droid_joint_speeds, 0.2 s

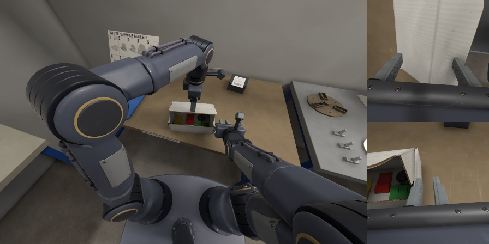R joints -105 31 -91 148 9 -20 8, 403 -152 132, 86 0 -52, -1 -100 -2, 18. L joints -58 31 -30 81 -7 76 -58, 447 2 222, 14 0 -99, -99 0 -14, 89. Torso joints 390. Base. Head 6 54. Camera 43 8 614, 58 6 -81, 10 -99 0

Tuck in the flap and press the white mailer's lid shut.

[-0.29, -0.86, -1.15, -0.37, -1.07, 0.65, -0.71, 1.00, -0.07, -0.06, -0.02, 0.16, -0.07, -0.15, 0.07, 0.19, 0.000, 0.000, 0.000, 0.00, 0.00, 0.00]
